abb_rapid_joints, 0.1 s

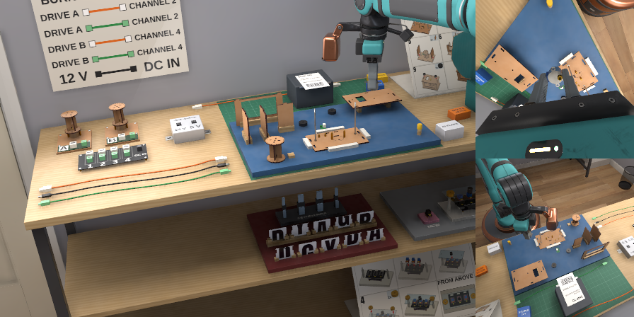R joints -31 0 98 0 82 -52, 574 307 162, 1 0 -100, -99 12 -1, 30. Camera -995 382 808, 86 17 -48, 15 -99 -8
MoveAbsJ [-31.0,0.0,97.5,-0.2,82.0,-52.2], vmax, fine, tool0;
g_MoveTo 29.7;

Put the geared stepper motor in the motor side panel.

MoveAbsJ [-37.5,0.4,97.2,0.1,82.4,-63.3], vmax, fine, tool0;
g_MoveTo 0.0;
